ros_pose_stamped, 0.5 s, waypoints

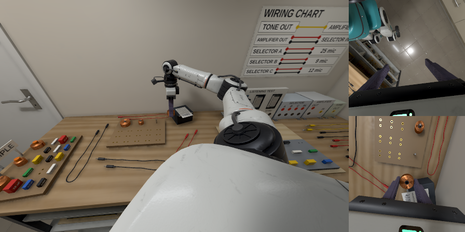R 385 -606 972, 0 0 -100, 49 -87 0, 47. L 270 330 1142, 0 0 -100, 0 100 0, 128. Base. Head -64 35. Camera 108 -80 1357, 36 -74 -57, -90 -44 0
right_pose: {position: {x: 0.3850, y: -0.6057, z: 0.9724}, orientation: {x: -0.967, y: -0.256, z: 0.000, w: 0.002}}
right_gripper: {position: 0.0473}
left_pose: {position: {x: 0.2702, y: 0.3299, z: 1.1424}, orientation: {x: 0.000, y: 1.000, z: 0.000, w: 0.000}}
left_gripper: {position: 0.1280}
base: {forward: 0.0000, left: 0.0000, turn_left: 0.000}
head: {pan: -1.121, tilt: 0.607}

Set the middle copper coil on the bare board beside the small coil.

right_pose: {position: {x: 0.4718, y: -0.5763, z: 0.9522}, orientation: {x: -0.968, y: -0.251, z: -0.001, w: 0.000}}
right_gripper: {position: 0.0373}
left_pose: {position: {x: 0.2702, y: 0.3300, z: 1.1423}, orientation: {x: 0.000, y: 1.000, z: 0.000, w: 0.000}}
base: {forward: 0.0000, left: 0.0000, turn_left: -0.001}
head: {pan: -1.119, tilt: 0.607}
